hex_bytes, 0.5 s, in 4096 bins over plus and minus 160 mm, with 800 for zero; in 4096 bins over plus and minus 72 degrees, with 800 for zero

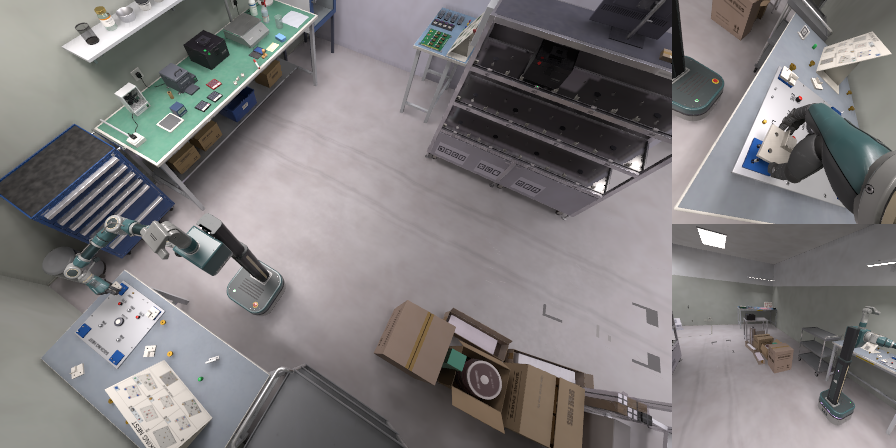R -1299 1644 338, 0 100 -1, 80 -1 -60, 53, tips 15 11 124, 24 80 125, 7 80 125, -10 42 56, -22 42 51. Base. Camera 2585, 1 91 42, 100 -1 0

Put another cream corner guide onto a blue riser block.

80C7B38E880780077B9A0800800800800800800800800800800800800800800800800800800
